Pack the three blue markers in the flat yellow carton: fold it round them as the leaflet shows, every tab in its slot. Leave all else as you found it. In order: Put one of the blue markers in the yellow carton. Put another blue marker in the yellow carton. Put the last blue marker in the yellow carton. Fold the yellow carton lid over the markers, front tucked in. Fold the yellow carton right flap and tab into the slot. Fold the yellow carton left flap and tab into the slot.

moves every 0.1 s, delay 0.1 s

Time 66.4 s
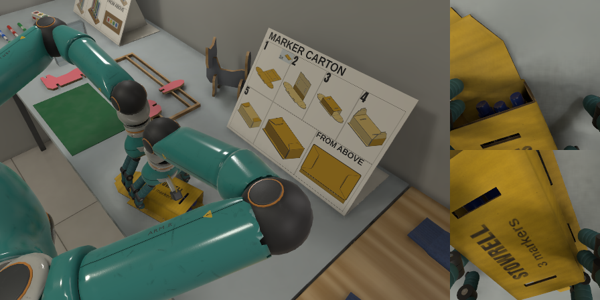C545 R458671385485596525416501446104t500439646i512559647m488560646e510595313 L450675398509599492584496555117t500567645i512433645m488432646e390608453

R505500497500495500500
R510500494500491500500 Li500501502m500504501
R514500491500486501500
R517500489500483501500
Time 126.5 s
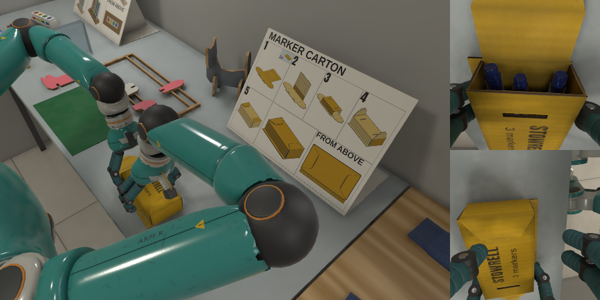C545 R455660374476596517421491440080t500451646i512548647m488547647e510588303 L443673397522593469582500557082t500550645i512451646m488451647e371612460

R504529507507502500500e504512500 L494491508t500504500i500497500m500497500
R501524502 L487484516500501501500t500508500i500493500m500493500
R500513500 L476482523501501505500t500515500i500486500m500485500
R500505499i500501500 L467483527502502509500t500515501i500484500m500484500
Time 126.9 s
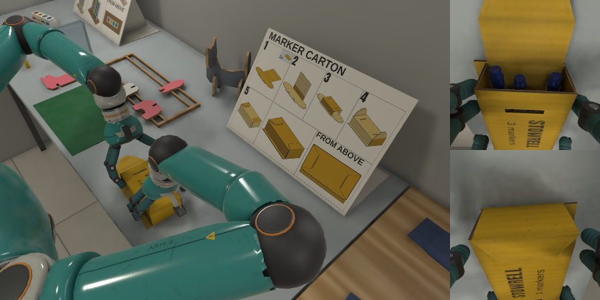C545 R458672378477593530419499441110t500436646i512562647m488563647e512594302 L440669400521593469582500557090t500554645i512447647m488447647e366610460

L461489528503503513500t500511500e472485499
L459494525503503515500t500506500m500495499
L466497520503502514500i500499500
L475498514503502511500t500501500
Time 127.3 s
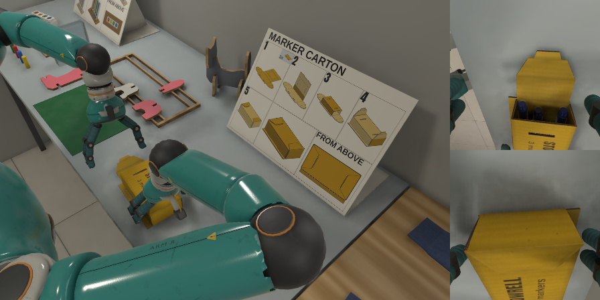C545 R458673377477593530419499441112t500435646i512563647m488563647e512595302 L423664412504596472583512555121t500569646i512431647m488432647e354604460

L487500508
hold
hold
hold
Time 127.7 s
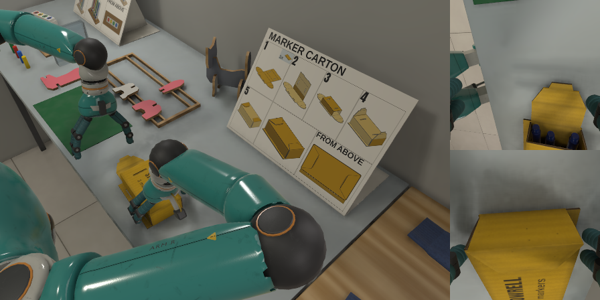C545 R458673377478593530419499441112t500435646i512563647m488563647e512595302 L416664416494597475582519554122t500570646i512431647m488431646e351603460

hold
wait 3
R500500500500499500500t500509500i500492500m500493500 Lt500492500i500508500m500509500
R501500499t500513500i500489500m500489500 L500501500t500488500i500512500m500512500
Ri500489500m500489500 L498505501500499500500i500511500m500512500
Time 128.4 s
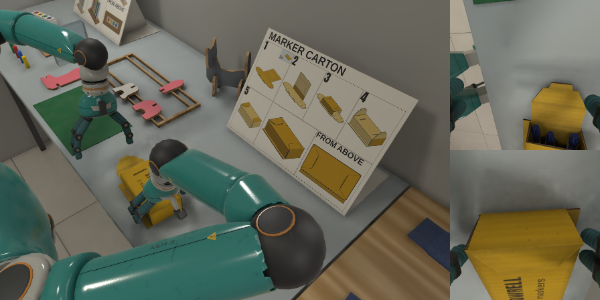C545 R458673377477593530419500441104t500439646i512560647m488560647e512595302 L416664416494597475582519554113t500566646i512435647m488436647e351603460

Rt500507500i500489500m500489500 L496510502t500493500i500511500m500512500
R501499500502500501500t500504500i500488500m500489500 L495515503500499500500t500495500i500511500m500512500
R501499499503500502500t500504500i500488500m500489500 L496518503t500495500i500511500m500512500
R501499499503500502500t500498500i500501500m500495500 L498516501500499500500t500494500i500511500m500510500
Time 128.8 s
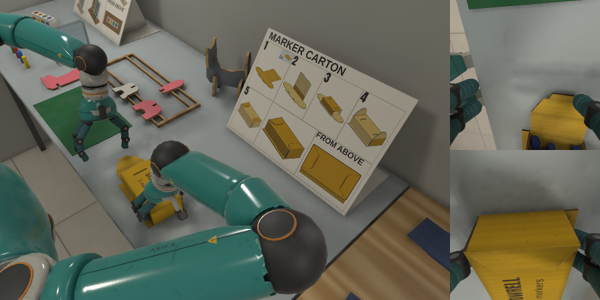C545 R458673377476592532419500441083t500447646i512547647m488548647e512595301 L415669417495597475581519555089t500556646i512449647m488451647e350605460

R501499499503500502500t500502501i500499500m500499500 L500511500t500493500i500505500m500505500
R500499499503500502500t500509501i500495500m500496500 L500506500t500492500i500505500m500504500
Rt500515500i500489499m500492499 Lt500491500i500503500m500502500
Rt500513500 Lt500501500m500503500
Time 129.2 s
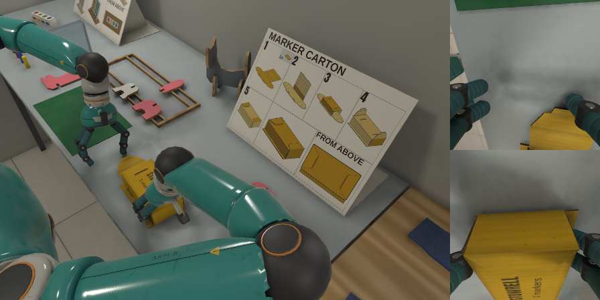C545 R458672377474590535420500441082t500448646i512547647m488547647e513596297 L415673417495597475581519555074t500548646i512457647m488458647e350607460

Rt500516499i500485499m500486499 Lt500497500i500506500m500506500
Rt500515499i500484499 Lt500498499i500501500m500501500
Lm500499500
Lt500500499
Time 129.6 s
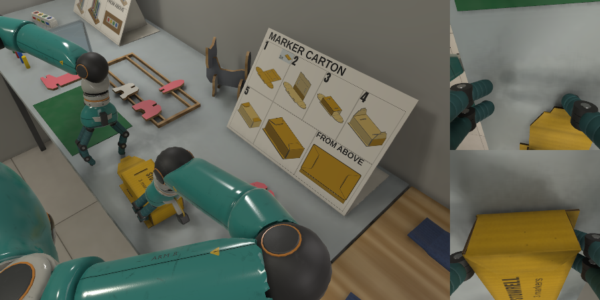C545 R458672377474590535420500441081t500449646i512546647m488546647e513596297 L415673417495597475581519555066t500544646i512461647m488461647e350607460

R501499500502500502500 Lt500498500
R501499499503500502500
hold
hold
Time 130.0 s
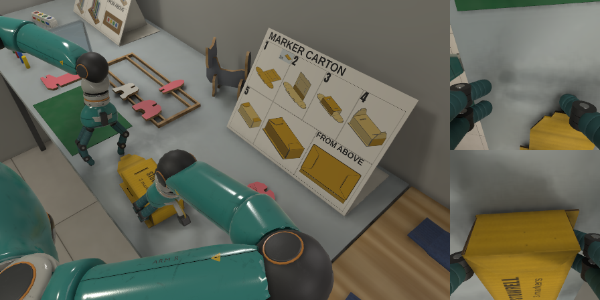C545 R459672376472588538420500441081t500449645i512546647m488546647e513597295 L415673417495597475581519555066t500543645i512459647m488460647e350607460

hold
L503500498
L505499497
L505499496
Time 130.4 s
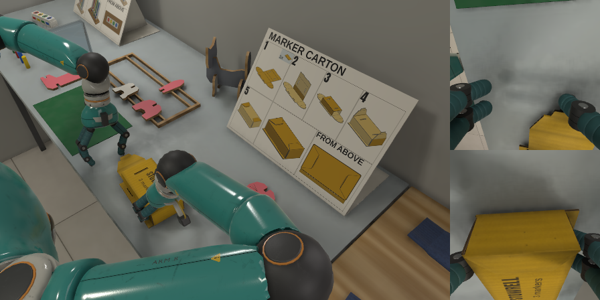C545 R459672377472588538420500441081t500449645i512546647m488546647e513597294 L415673416495597475581519555065t500542645i512459647m488460647e350607460

L504499495
R499501502497500498500 L503498496
R497502504494500496500 L502497497
R497502504495500496500 L503496497
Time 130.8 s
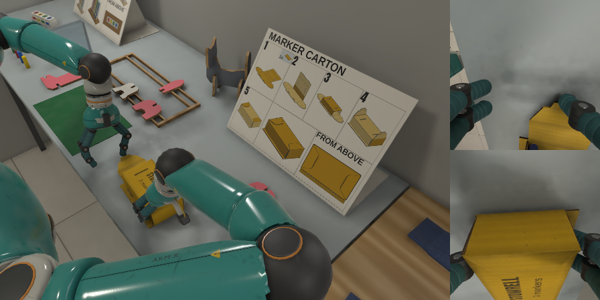C545 R459673377474590535420500441081t500449645i512546647m488546647e513597296 L417672415495597475581519556065t500542645i512459647m488460647e353607460

R497503504496499497500 L503495495500501500500
R497503504 L503497495t500501500
hold
hold
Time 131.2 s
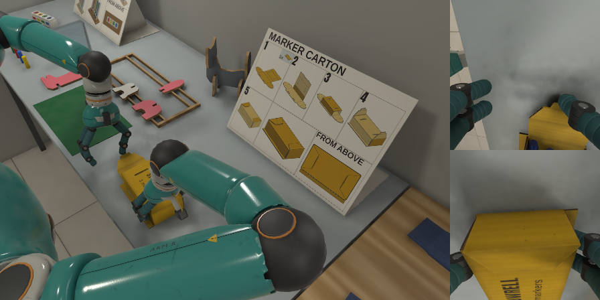C545 R458673377477593530420500440080t500448645i512546647m488546646e512596302 L417671415494597476580519557065t500542645i512459647m488460647e354607460

hold
R499502502 L499500501496502497500
R500502500501500500500 L496500506493502495500
R500501499502500501500 L493502509490502493500
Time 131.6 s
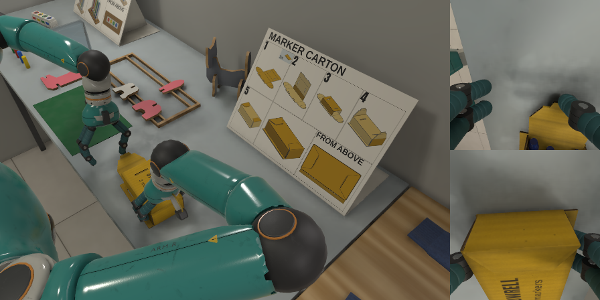C545 R458673377477592530420500440080t500448645i512546647m488546646e512596301 L417670415496596473581519556065t500542645i512459647m488460647e352607460

R501499498504500503500 L492504511488501491500
R501498498505500503500 L494507508487500490500
R501497499504500503500 L498509504487500490500
R501498499502500502500 L499507502491500493500
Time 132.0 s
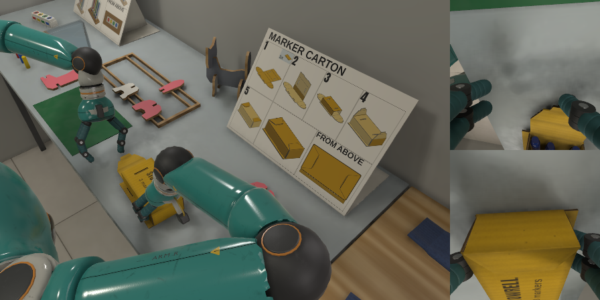C545 R458672377474590535420500440080t500448645i512546647m488546647e513597297 L414673418508589456584518552066t500542645i512459647m488460647e339608459

hold
R500500500 L500500500500500500500
hold
hold
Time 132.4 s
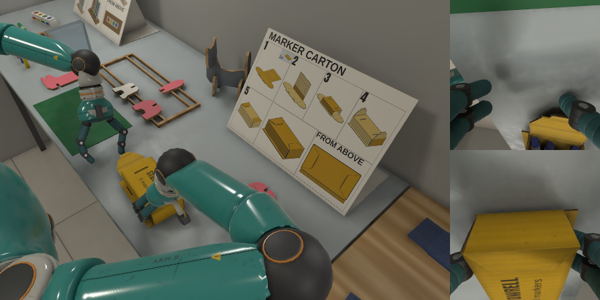C545 R458672377473589536420500440080t500448645i512546647m488546647e513597295 L414674418512587451585517551066t500542645i512459647m488460647e335608458

L501497498
L502495497
L503497496e505495500
Re499497500 L503499496501500500500e505498502
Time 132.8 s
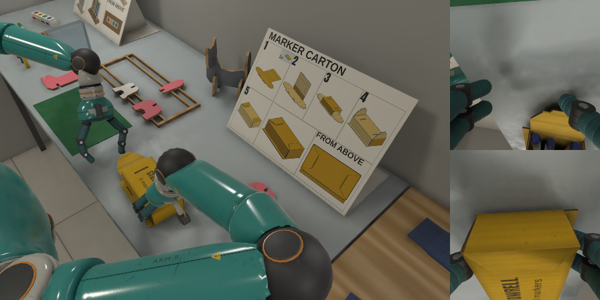C545 R459672377473589536420500440080t500448645i512546647m488546647e513597295 L415672418512587452584517551066t500542645i512459647m488460647e336608458

R500500501 L504496495502500501500e505500502
R499500502499500499500 L504494494503500503500e511497502
R498501501498500498500 L505491492506501505500e517495503
R498500502498500498500 L505489491509501506500e523497503
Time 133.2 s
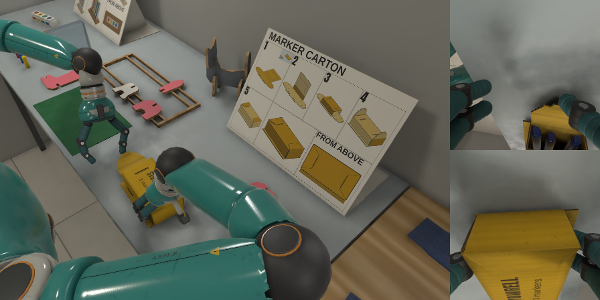C545 R458673377474590535420500440080t500448645i512546647m488546647e513596297 L416671416509589455584518552066t500542645i512459647m488460647e339607459

R498499503 L504492494507500504500
hold
hold
hold
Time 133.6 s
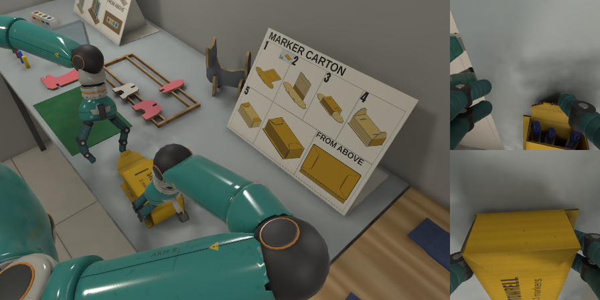C545 R458673377475591533420500440080t500448645i512546647m488546647e513596299 L417668414505593463582517554065t500542645i512459647m488460647e344606459

R498501503500500499500 L503499495505502505500
R497502503498500498500 L505498491511502510500
R498502504498500498500 L508497489512501509500t500500501
R498502504 L508498488510501507500
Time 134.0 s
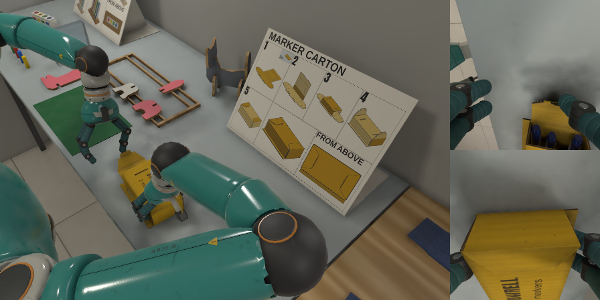C545 R458673377477592531420500441080t500448645i512546647m488546646e512596300 L419667413496596473581519556065t500542645i512459647m488460647e351605460

R498502503499500499500 L507501489509502507500t500501501
L506504491508501507500
L503505495505501505500
L501502498t500501500
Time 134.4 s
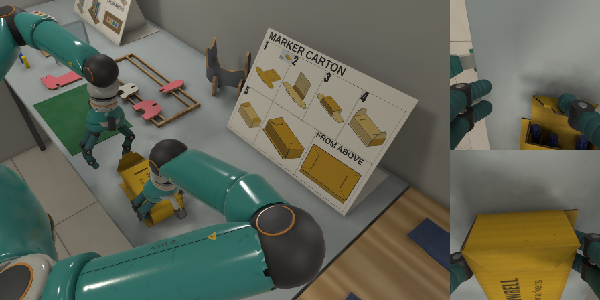C545 R458673378477593530419500441080t500448645i512546647m488546646e512595302 L421667409487598486580518558066t500542646i512459647m488460647e366604459

hold
hold
hold
R501502499 L491501515491501494500t500496500i500504500m500504500
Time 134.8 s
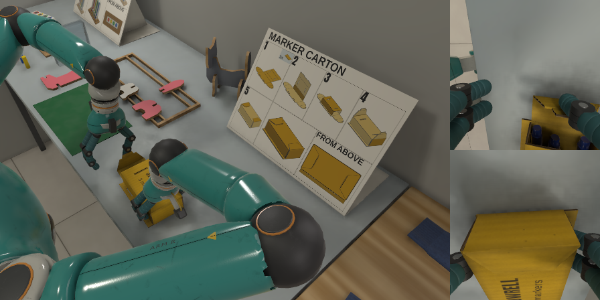C545 R458673378478593530420500441080t500448645i512546647m488546646e512595302 L421668409487598487580518558066t500543646i512459647m488460647e368604459

R502502498 L482500529484504487500t500488500i500512500m500512500
R500502498 L484498529485515478500m500512500
L493497520490526471500t500488500i500512500m500512500
L500497514495532468500t500487500i500513500m500512500e452494488
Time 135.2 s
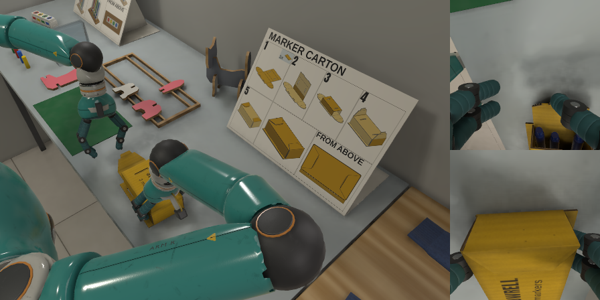C545 R458673378478593530419500441080t500448645i512545647m488546646e512595302 L416667418506595468591508541046t500533646i512469647m488469647e345606460

L503497511498533468500t500487500i500513500m500512500
R501501499501500500500 L505497508500533469500t500497499i500502499m500502499
R501501499502500501500 L508499506503534469500t500493498i500505499m500506499
R501500499503500502500 L510500504505536467500t500498500i500502500m500501500
